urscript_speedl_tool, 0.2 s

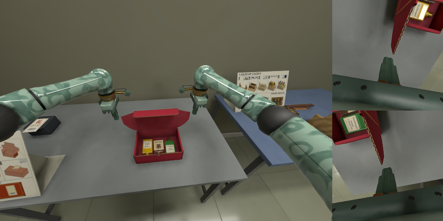R 157 403 462, -1 100 0, -10 -1 100, 0. L -261 403 419, -1 100 -1, 11 -1 -99, 0. Base. Camera 602, 0 65 76, 100 0 0

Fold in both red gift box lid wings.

speedl(in_tool([0.004, 0.000, 0.001, 0.00, 0.00, 0.00]), a=5) # right
rq_move(255) # right
speedl(in_tool([0.004, 0.000, 0.001, 0.00, -0.01, 0.02]), a=5) # left
rq_move(255) # left
set_base([0.000, 0.000, 0.00])
